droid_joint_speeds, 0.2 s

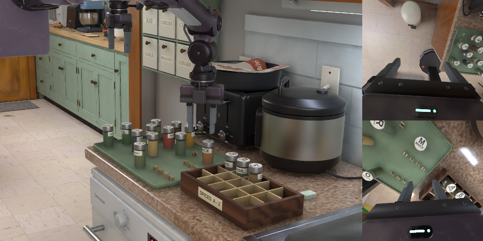R joints 96 62 -115 100 -70 -1 85, 458 -336 139, 0 0 -100, 68 -74 1, 48. L joints 124 41 -126 98 -74 23 142, 510 241 292, 0 0 -100, 0 -100 0, 110. Torso joints 931. Base. Camera -370 -1468 527, 54 80 -25, 83 -55 1

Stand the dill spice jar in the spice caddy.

[-0.14, -0.40, 0.18, 0.30, -0.05, -0.13, 0.69, 0.57, 0.00, 0.00, 0.00, 0.00, 0.00, 0.00, 0.00, 0.00, -0.001, 0.000, 0.000, 0.00]
